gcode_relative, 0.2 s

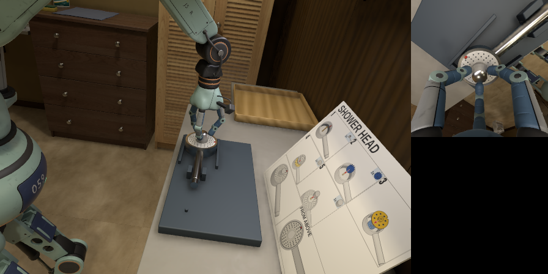R 494 142 90, 1 0 -100, -99 -12 -1, 34, tips 0 -25 147, 22 13 146, -22 12 146. Base. Camera 379 -595 521, 14 84 -52, 99 -10 12

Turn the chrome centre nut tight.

G91 G1 X0.0 Y0.0 Z0.0 A0.0 B0.0 C0.0 S28.3
M100 (thumb) 0.0 4.4 0.0
M100 (index) -3.5 -2.1 0.0
M100 (middle) 4.1 -2.0 0.1
